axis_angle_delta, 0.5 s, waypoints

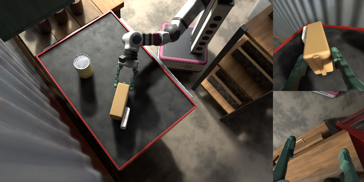R 542 29 34, 0 0 -100, 0 100 0, 100. L 429 765 74, 9 91 -41, 99 -10 0, 53. Camera 372 1112 1030, 0 -33 -95, -99 -11 4

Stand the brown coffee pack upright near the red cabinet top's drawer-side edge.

right position: -0.1 0.0 0.0; rotation: 0.09 -1.00 0.01 0.1
left position: -4.6 -0.4 0.1; rotation: -0.37 0.09 -0.93 3.2; gripper: 4.4
